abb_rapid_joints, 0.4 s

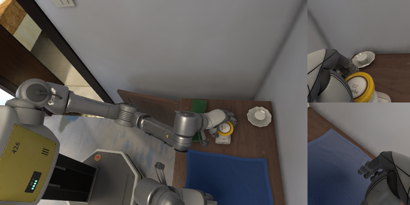R joints 83 37 -75 90 -126 75 -105, 670 -13 914, 0 0 -100, 100 0 0, 104, tips 9 -10 133, 25 112 135, 7 113 135, -11 113 131. L joints 37 15 -16 86 -12 -84 69, 780 267 870, 30 -6 -95, -71 -68 -18, 62, tips 12 -12 134, 25 -93 135, 6 -89 136, -11 -86 131. Torso joints 675. Camera 685 -45 1698, -24 44 -86, 97 15 -19
T_ROB_R: MoveAbsJ [83.3,37.2,-75.3,90.2,-126.1,74.6,-104.7], vmax, fine, tool0;
T_ROB_R: g_MoveTo 103.7;
T_ROB_R: Set_thumb [8.8,-9.9,133.1];
T_ROB_R: Set_index [24.9,112.2,134.9];
T_ROB_R: Set_middle [6.5,112.7,135.3];
T_ROB_R: Set_ring [-11.4,113.1,131.4];
T_ROB_L: MoveAbsJ [37.3,14.9,-16.3,86.2,-12.1,-84.3,68.6], vmax, fine, tool0;
T_ROB_L: g_MoveTo 62.3;
T_ROB_L: Set_thumb [12.3,-12.3,133.7];
T_ROB_L: Set_index [24.5,-92.8,135.5];
T_ROB_L: Set_middle [6.5,-88.8,135.5];
T_ROB_L: Set_ring [-11.1,-86.0,131.1];
Set_torso [674.6];

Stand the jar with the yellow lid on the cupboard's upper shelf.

T_ROB_L: g_MoveTo 43.8;
T_ROB_L: Set_thumb [14.2,-35.2,130.6];
T_ROB_L: Set_index [24.5,-79.4,134.5];
T_ROB_L: Set_middle [6.4,-83.5,134.7];
T_ROB_L: Set_ring [-11.1,-85.0,131.1];
